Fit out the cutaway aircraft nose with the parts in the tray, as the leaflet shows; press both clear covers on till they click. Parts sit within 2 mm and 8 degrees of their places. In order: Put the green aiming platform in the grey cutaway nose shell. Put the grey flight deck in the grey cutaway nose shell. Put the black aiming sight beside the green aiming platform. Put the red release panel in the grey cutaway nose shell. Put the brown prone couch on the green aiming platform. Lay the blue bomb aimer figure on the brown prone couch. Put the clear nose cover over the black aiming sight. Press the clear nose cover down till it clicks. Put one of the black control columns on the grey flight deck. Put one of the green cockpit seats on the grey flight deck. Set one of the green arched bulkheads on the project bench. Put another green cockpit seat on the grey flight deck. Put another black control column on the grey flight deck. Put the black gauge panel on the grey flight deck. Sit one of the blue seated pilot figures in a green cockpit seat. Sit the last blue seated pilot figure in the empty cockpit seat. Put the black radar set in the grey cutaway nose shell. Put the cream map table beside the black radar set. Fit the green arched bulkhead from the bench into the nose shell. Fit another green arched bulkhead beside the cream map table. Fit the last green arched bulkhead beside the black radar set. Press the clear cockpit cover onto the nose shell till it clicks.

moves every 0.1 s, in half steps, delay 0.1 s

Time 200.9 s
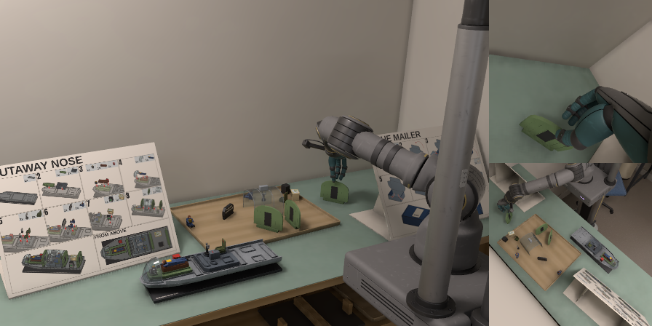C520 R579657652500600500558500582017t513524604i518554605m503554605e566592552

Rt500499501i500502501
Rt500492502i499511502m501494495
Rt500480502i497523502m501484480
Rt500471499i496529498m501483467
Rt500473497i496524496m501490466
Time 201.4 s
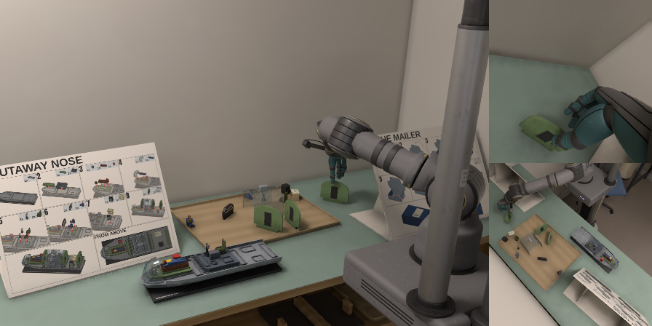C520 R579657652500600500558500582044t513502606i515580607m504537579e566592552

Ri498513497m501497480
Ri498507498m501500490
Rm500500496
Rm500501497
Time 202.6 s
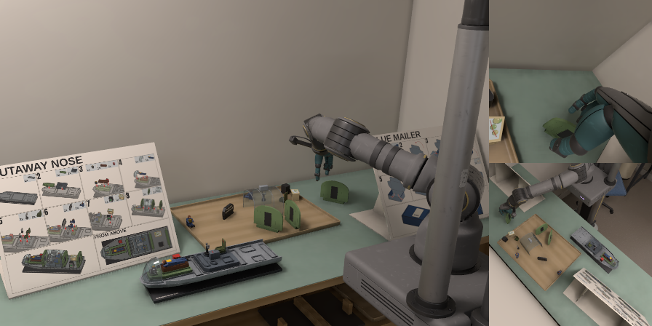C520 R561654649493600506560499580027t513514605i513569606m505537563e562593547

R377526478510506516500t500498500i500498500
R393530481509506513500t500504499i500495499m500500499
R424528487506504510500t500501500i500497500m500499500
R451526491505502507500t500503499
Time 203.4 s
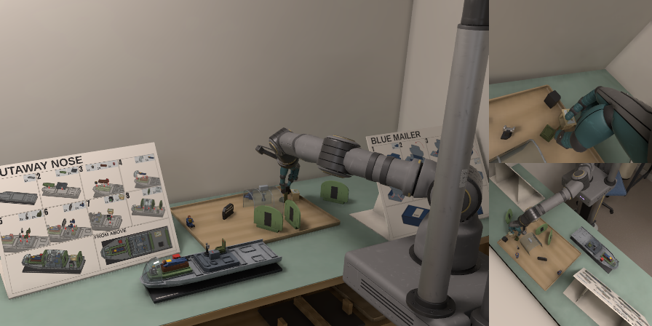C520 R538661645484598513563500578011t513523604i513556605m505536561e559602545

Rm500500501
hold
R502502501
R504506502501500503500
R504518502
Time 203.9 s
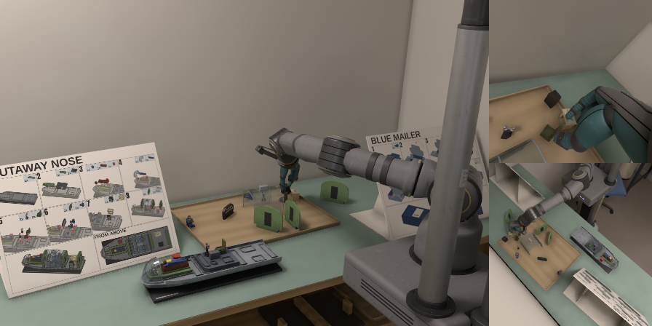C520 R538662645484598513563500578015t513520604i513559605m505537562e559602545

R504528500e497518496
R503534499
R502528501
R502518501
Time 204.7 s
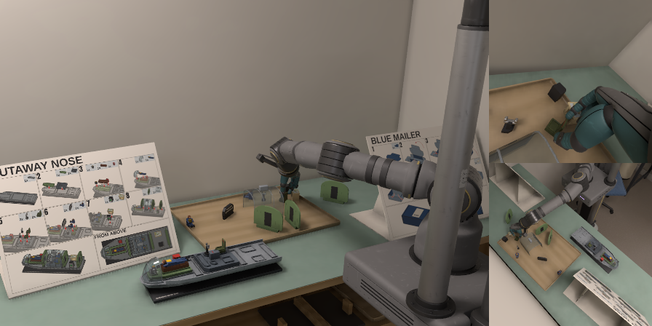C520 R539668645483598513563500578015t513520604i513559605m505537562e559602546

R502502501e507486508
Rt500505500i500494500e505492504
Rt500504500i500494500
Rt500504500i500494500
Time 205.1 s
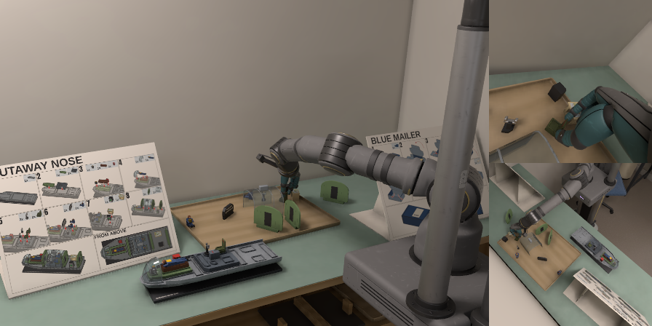C520 R539668645483598514563500578008t513525604i513554606m505537562e560601547

Rt500502499i500497499
Rt500506498i501493497m500500498
Rt501510497i502490496m500500497
R502492501t501511497
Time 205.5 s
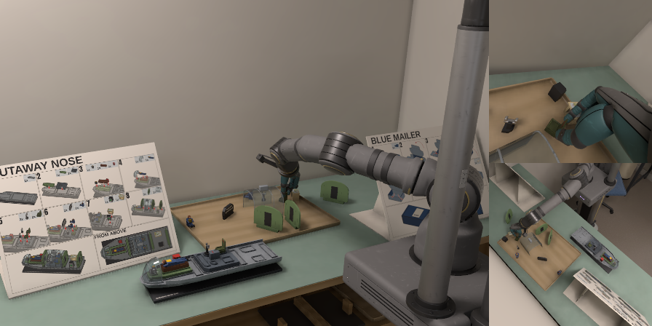C520 R539668645483598514563500578006t513525604i513551605m505537561e560601547

R502482501t501512497m500500497
R502462501i501491497
R500442500t501511497m500500497
R501432498i501490497
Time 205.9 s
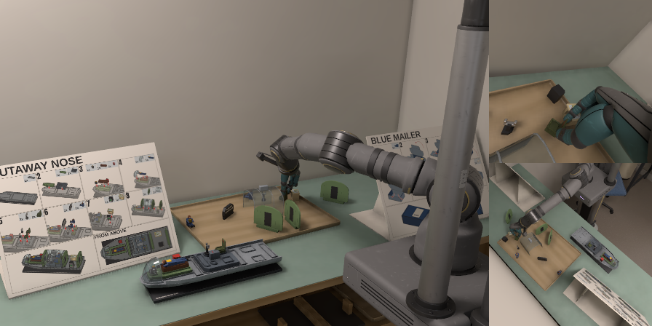C520 R539665645483598514563500578006t513526604i513552605m505537558e560598546

R498430495
R494432481500494500500m500500498
R489432463500488500500
R478432436500480500500
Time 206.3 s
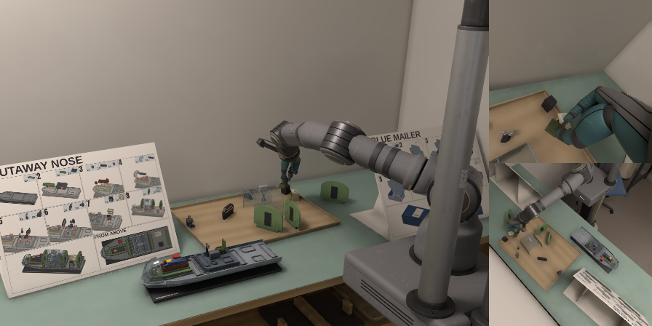C520 R538653644483598513562500579006t513526604i513552605m505537556e560590542

R467436408500472500500m500500498
R457446383500466500500
R452456367499460497500
R448466361499458497500
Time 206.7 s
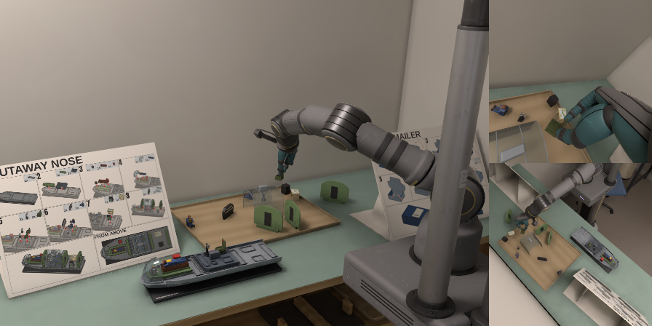C520 R532642627480597511548500588006t513526604i513552605m505537554e560575525

R449474359499458497500
R449482359498458499500
R447488358498456499500
R447494358498456499500
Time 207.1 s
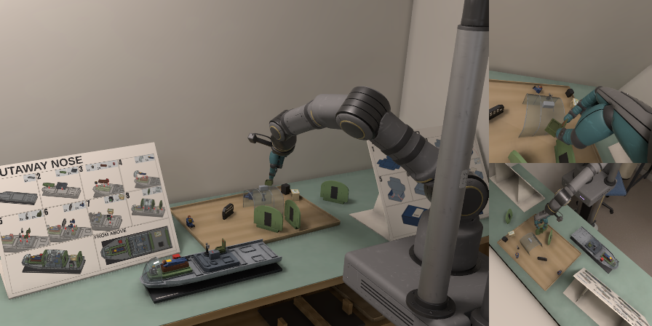C520 R523638603479598506524499597006t513526604i513552605m505537553e566564508

R445498357498456499500
R447504358498456499500
R447506358498456499500
R447512358500456500500
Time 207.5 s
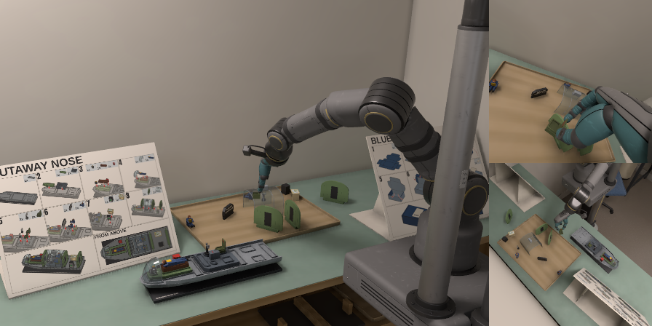C520 R513638578479598500498500600006t513526604i513552605m505537553e574559497

R447518358500458500500
R447526363500458500500
R451532369498460499500
R458538386497464501500
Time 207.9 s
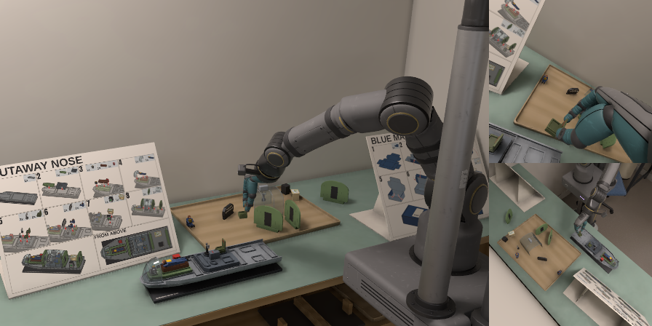C520 R504641553480598495473499596006t513526604i513552605m505537553e578558489

R464542405497470501500
R476546435497480501500
R484548461498488499500
R493544483500494500500
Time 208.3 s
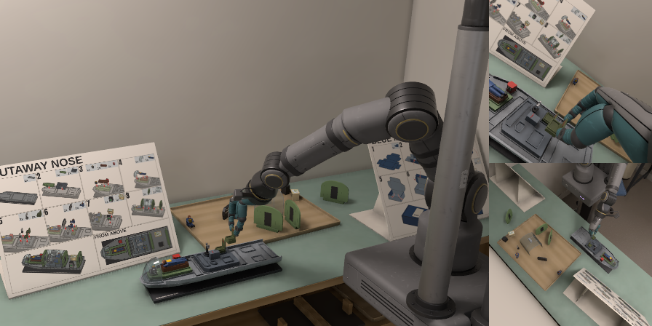C520 R498649537481598491457500590006t513526604i513552605m505537553e577561486

R498536495
R502524501
hold
hold
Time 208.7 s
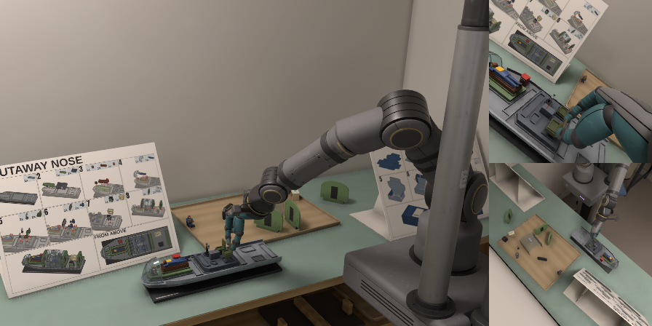C520 R497655535481598491455500589006t513526604i513552605m505537553e574563485

hold
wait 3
R499498502
hold
hold
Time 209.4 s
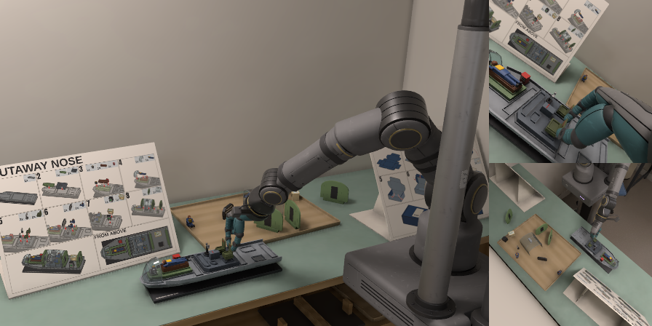C520 R497655535481598491455500589006t513526604i513552605m505537553e574563485

hold
R503502504499500502500
R505504504497502501500
R505506504
R503506504
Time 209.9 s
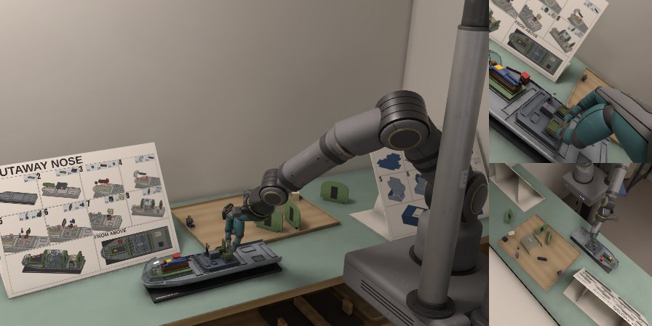C520 R497656536481598490456500590006t513526604i513552605m505537553e574563486

R501506503499500502500
R501506503
R501506503
R501506503
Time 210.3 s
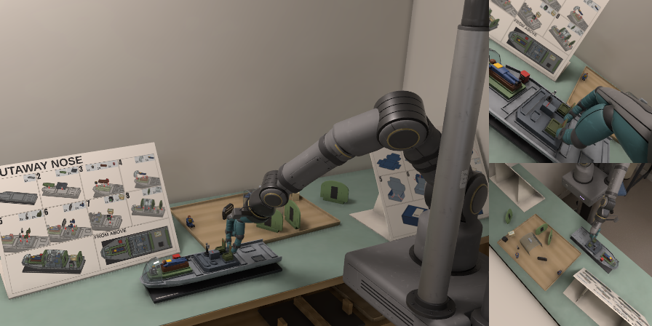C520 R497657536480598490456500590006t513526604i513552605m505537553e574564486

hold
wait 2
Rt501508498i501493498m500501499
Rt500503499i500498499m500501500
Rt500499500i500501500m500499500
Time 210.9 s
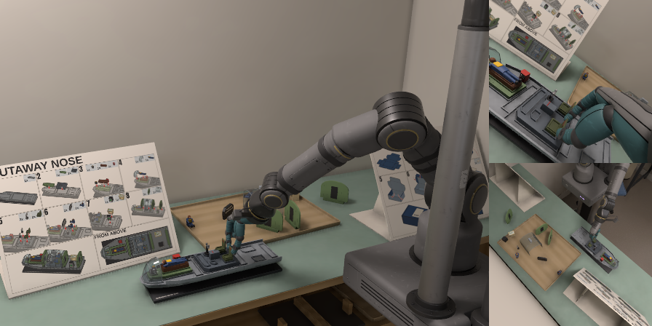C520 R497658536480598490456500590007t513526604i513552605m505538553e573564486

Rt500498500i500501500m500499501
Rt500498500i500501500
Rt500498500i500502500
Rt500496500i500505500m500500501
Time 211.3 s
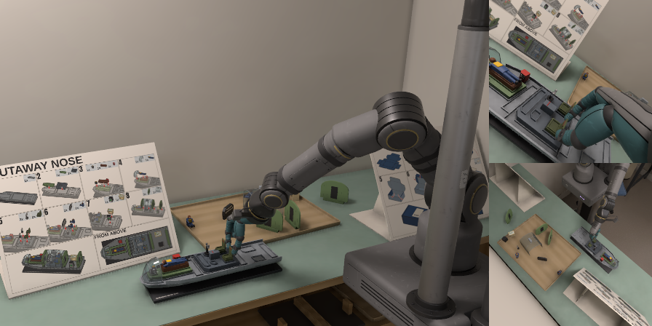C520 R497658536480598490456500590009t512524604i513554605m506537554e573564486

Rm500500504
Rm500500505
Rm500500505
Ri500501500m500500505
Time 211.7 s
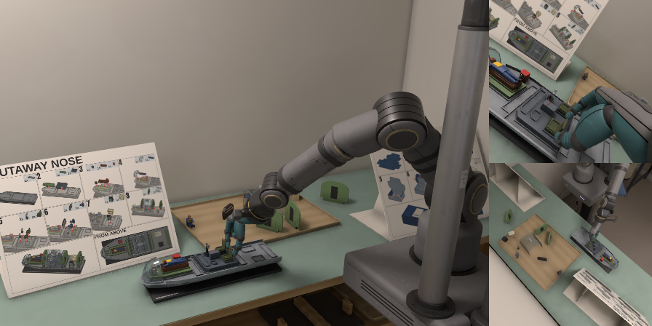C520 R497658536480598490456500590015t512520604i513558605m506536558e573564486

Rm500500502
Rm500500502
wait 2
R502490501
R501480503
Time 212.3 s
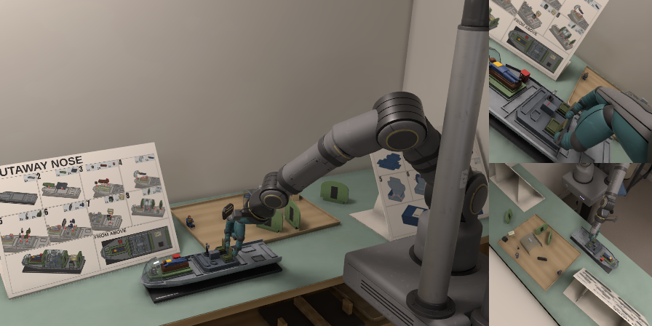C520 R497658536480598490456500590015t512520604i513559605m506536562e573564486

R503464508
R505454516t500502500i500498500m500500501
R508450538501498498500t500504499i500496499m499500500
R513450560501496498500t500501500i500498500m500500501
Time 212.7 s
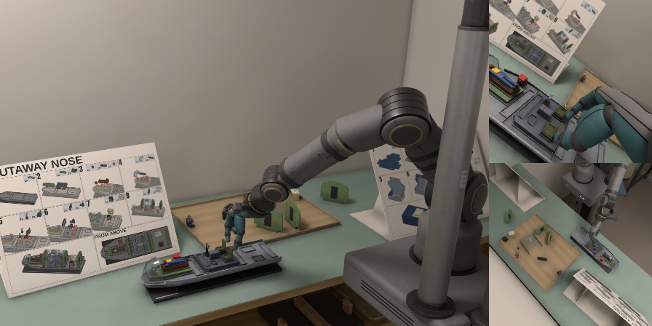C520 R498652537480598490456500590014t512521604i513559605m506536562e576560488

R519454594504492497500t500503500i500497500m500501500
R524458619504488495500t500499500i500500501
R530468639508482493500t500499500
R530474648508478493500i500501500
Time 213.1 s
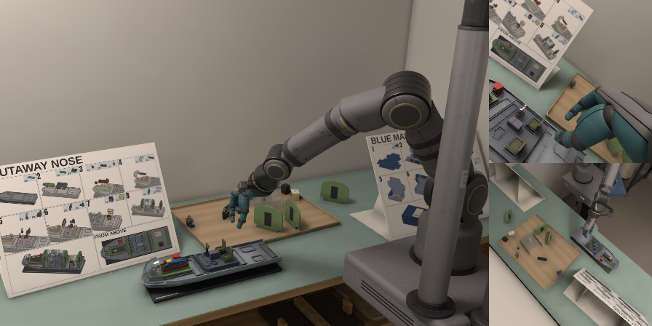C520 R502644556484598491450499587012t512522604i513557606m505537562e578554502

R532480654511472492500
R532486656512470493500
R534492657515468492500
R534498657515466492500
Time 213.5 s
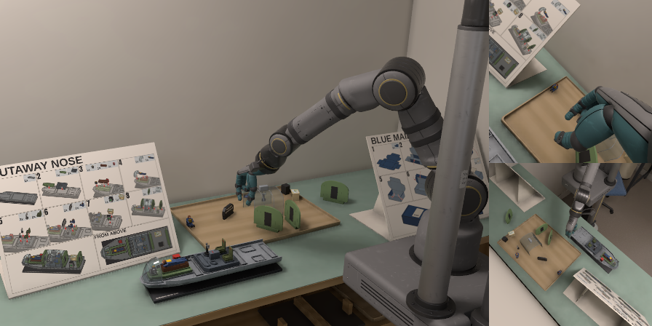C520 R506641579489599495438497578013t512521604i513557605m505537562e581553524

R535504655517464493500
R535508655517460493500
R534514653519458494500
R533520650521456494500
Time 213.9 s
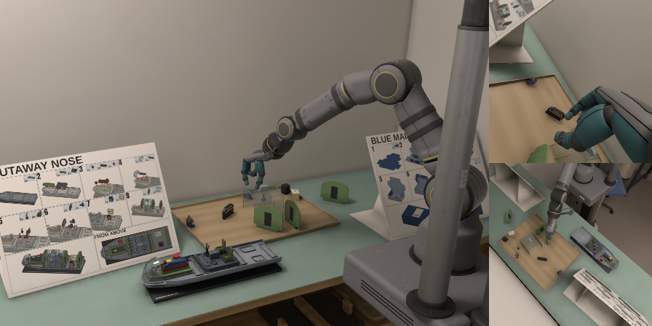C520 R511642605495600503422494562013t512521604i513557605m505537562e587560546

R532528647521456497500
R534536644523456498500
R532548634522458500500
R530556620521460502500
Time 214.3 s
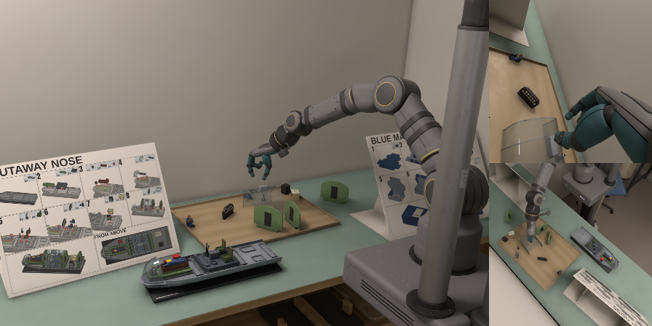C520 R517648633495599516407490535013t512521604i513557605m505537562e594577565

R524564592517468502500
R517564566513478502500
R509554536508488502500
R505538518504494500500
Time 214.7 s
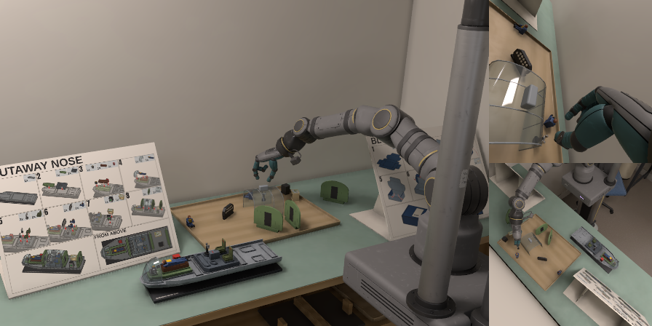C520 R520658646491597522403487520013t512521604i513557605m505537562e595596572

R502520505
hold
hold
hold
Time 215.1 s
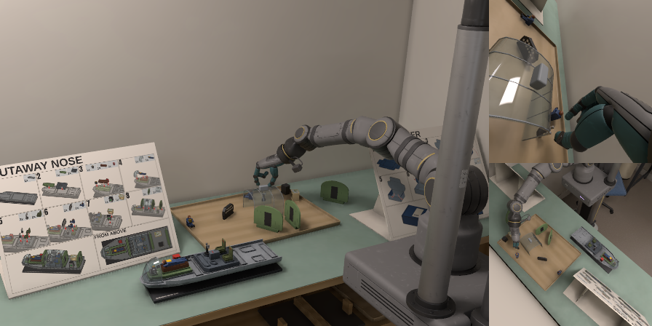C520 R521662647491597523403487518013t512521604i513557605m505537562e594599573

hold
hold
hold
R501498498
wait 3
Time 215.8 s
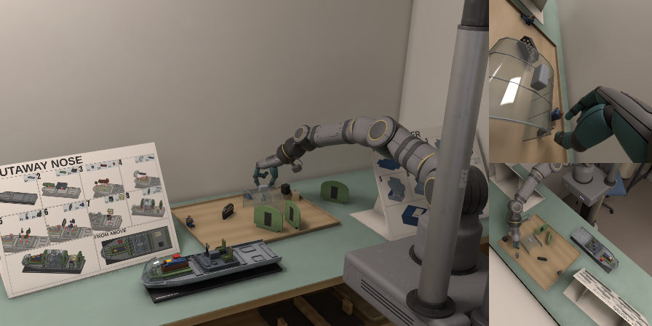C520 R520662647491597523403487518013t512521604i513557605m505537562e594598573

R504504502
R505510503
R505524503
R504532502
R500532500
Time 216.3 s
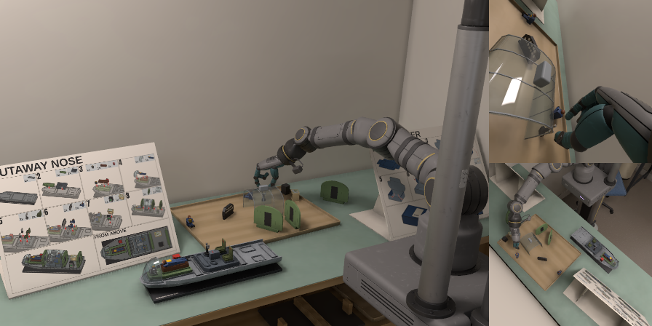C520 R521665648491597523403487518013t512521604i513557605m505537562e594601573

R500524500t501502500i500497500
R500514500t500504500i500495500
R502508501t500504500i500495500
Rt500504500i500494500
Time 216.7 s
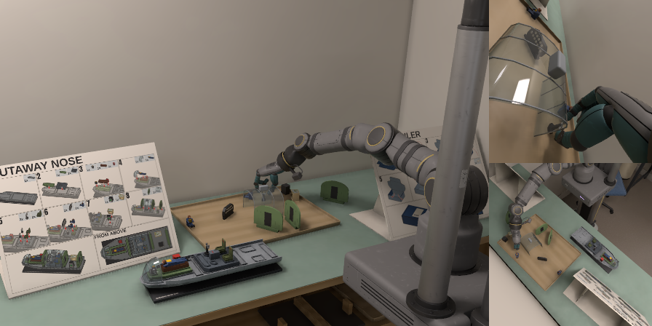C520 R521668648491597523403487518008t513524604i513553606m505537562e594603573

Rt500503500i500494500
Rt500503500i501494500
Rt500501500i500497499
Rt501505498i501494497m500499499
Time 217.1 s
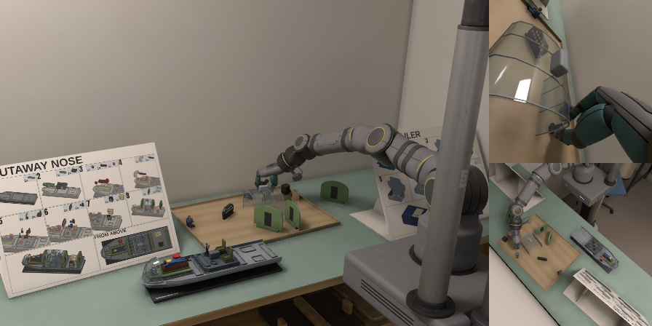C520 R521669648491597523403487518005t513525605i513549606m505537562e594603573

R500498500t501510497i501491496m500500497
R500490500t501511496i501490496
R500478500t501511497m500500497
R503456499i502491497m500500497
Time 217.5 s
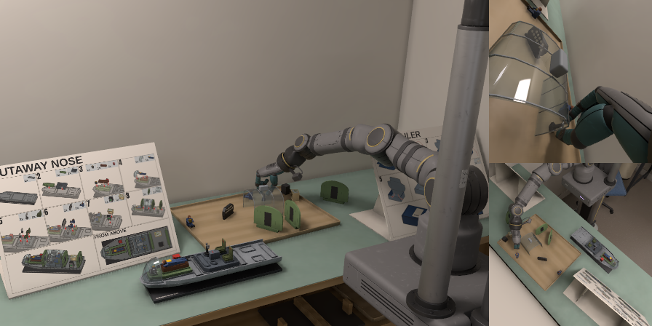C520 R521667648491597523403487518004t513527604i513548605m505537559e594603573

R503440499
R502430496m500500497
R497432492500502500500
R492432476499506502500
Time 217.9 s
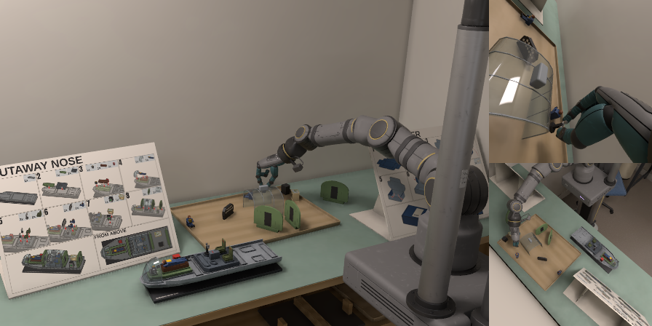C520 R521657647491597523403487519003t513527604i514549605m506537556e595595572

R486434455499510502500m500500498
R477434424498516499500
R471440396498522499500
R464450373498528499500m500501498
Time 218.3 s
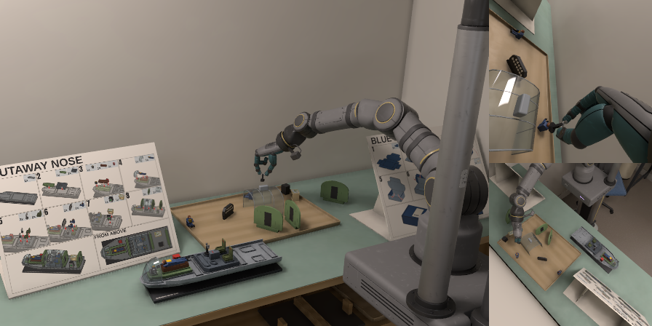C520 R518647639493597523404487525003t513527604i514549605m506537554e596578566

R461462361500530500500
R459474353501532498500
R459480353501532498500
R461484358500532500500
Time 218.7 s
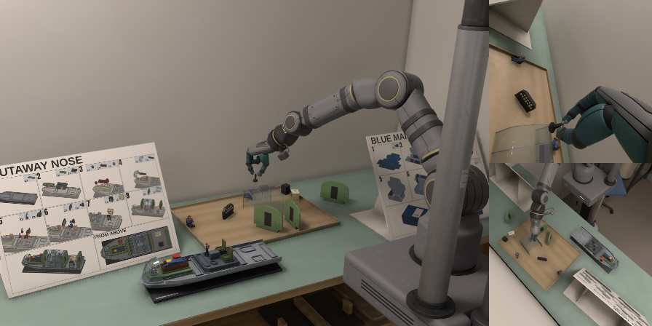C520 R510641612498597525411487544004t513527604i514549605m506538553e587560546

R462488363500530500500
R462494368498530499500e437488347
R461496367498530499500
R460500364500530500500t503510497
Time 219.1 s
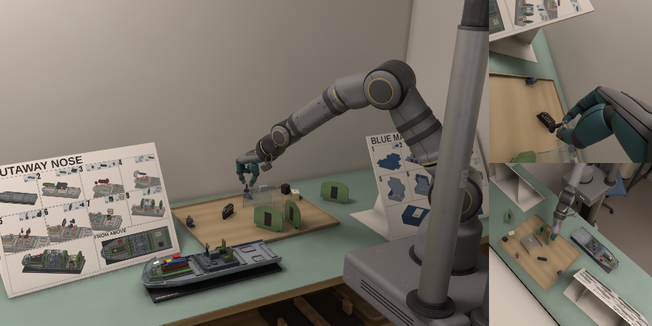C520 R504639589502597524420487559004t513527604i514549605m506538553e576556519

R458504359502532501500
R456508354503532499500
R455512351503532499500
R455520351500532500500
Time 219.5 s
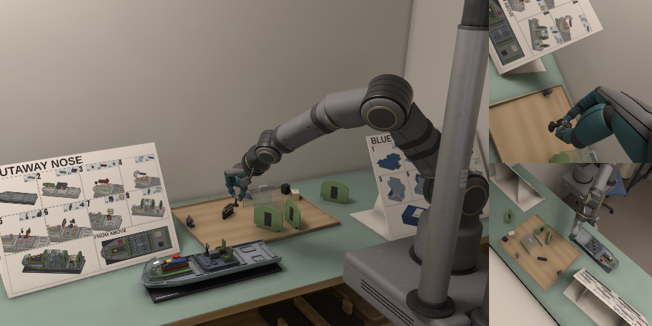C520 R497641564507597524433487573004t514527604i514549605m506538553e570563494

R456526354500532500500
R460534364500530500500
R465540380500526500500
R473544404500520500500
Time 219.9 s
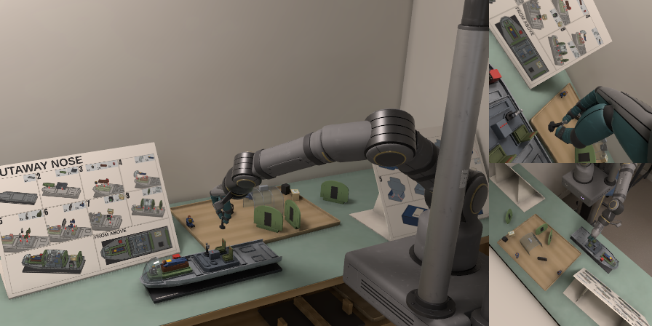C520 R490646540511597523447486584004t515527604i514549605m506538553e568575479

R480546432498516499500
R489544459
R494538481
R500526496500502500500
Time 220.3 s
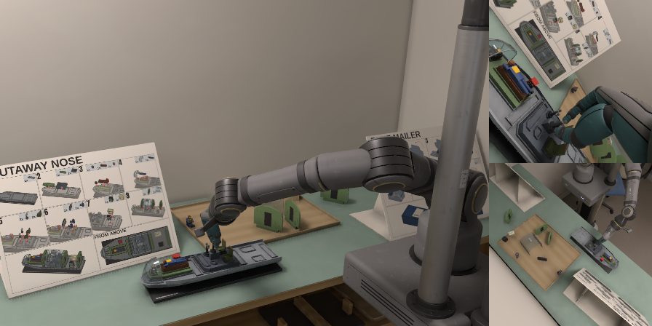C520 R487654530513597522453487587004t515527604i514549605m506538553e566583476

hold
hold
Rt500510497
hold
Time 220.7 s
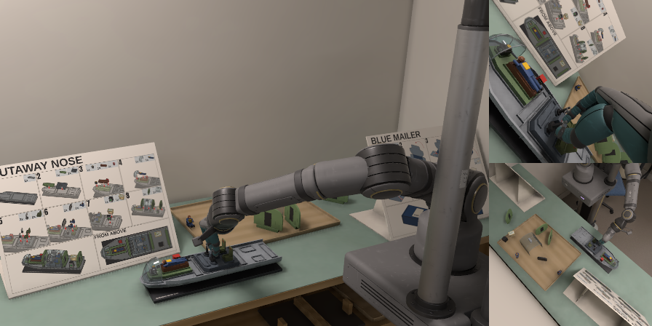C520 R487655530513597522453486587004t514527604i514549605m506538553e565584475

hold
hold
hold
R501500503
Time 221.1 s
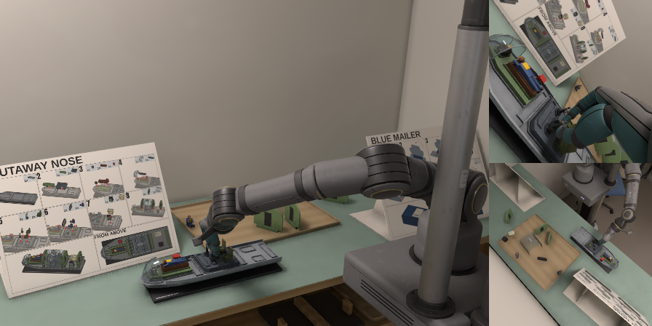C520 R487655530513597522453486587004t514527604i514549605m506538553e565584475

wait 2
R502502505494500499500
R503504508488500497500
R503506508
R502504505493500496500
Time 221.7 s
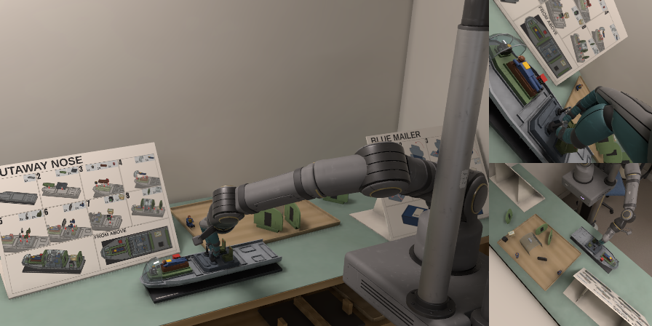C520 R487656531514597518453490588004t514527604i514549605m506538553e564583478

R501506503
R503506504
R505506504
R505506504
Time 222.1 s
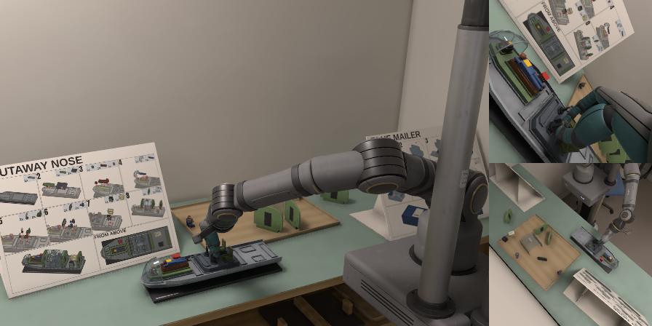C520 R487657531515598516453492588004t513527604i514549605m506538553e564583478

hold
R501504503
hold
hold
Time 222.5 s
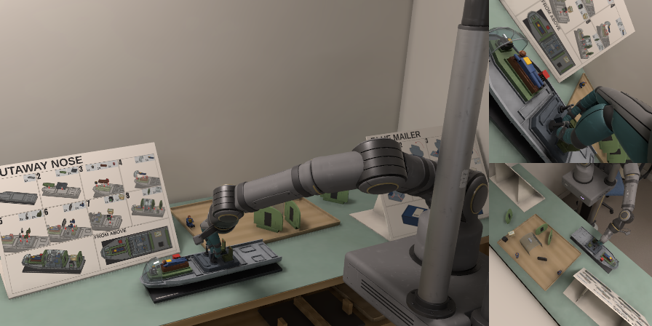C520 R488658531515598516453492588004t513527604i514549605m506538553e564583478

R499498502
R499494502
R500492500503502495500
R500492500504502491500
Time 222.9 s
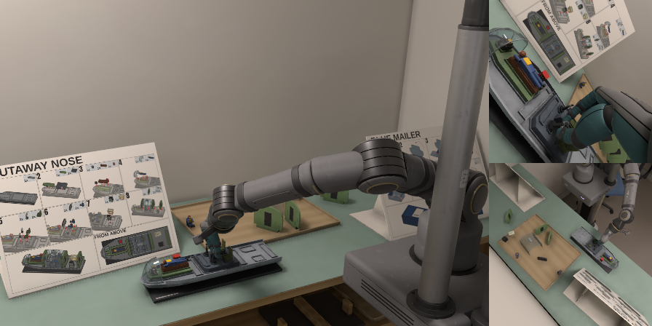C520 R487657531515597516453492588004t513527604i514549605m506538553e564583478

R498494499507502486500
R497496501507500486500
R497498501506500487500
R497498501504500491500t503510497
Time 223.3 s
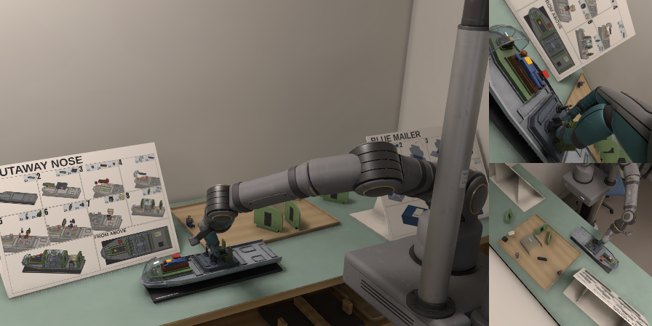C520 R487656531522595520453493588004t513527604i514549605m506538553e562585479

hold
hold
hold
R502498501502498505500
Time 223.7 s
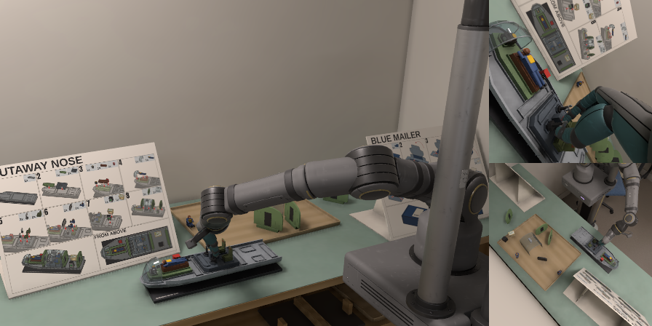C520 R487656531526594521453493588004t515527604i514549605m506538553e561586480

R502498501503494508500
R502500501
R503502504
R503506504
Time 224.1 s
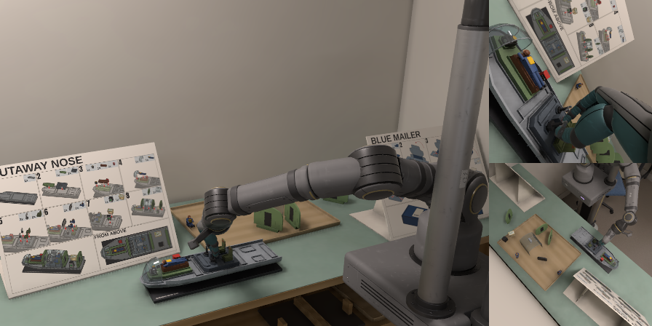C520 R487656531522595523451490587004t515527604i514549605m506538553e563586478

R503506504t500510497
R503508504
R503506504
R503506504
